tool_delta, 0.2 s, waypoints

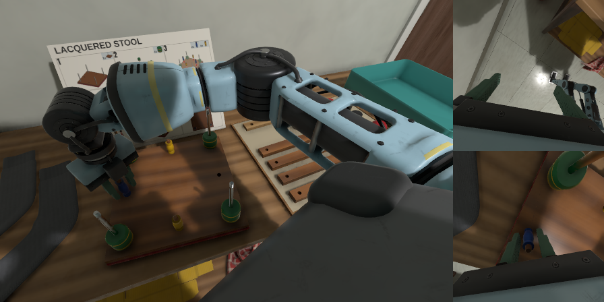R -242 411 268, 0 100 0, 58 0 81, 34. L -535 305 -289, 0 100 0, 78 0 63, 110. Base. Head -39 47. Camera 461, 0 73 68, 100 0 0

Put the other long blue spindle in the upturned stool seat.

R500500488500500500500 L500500500 B500500500 E500500
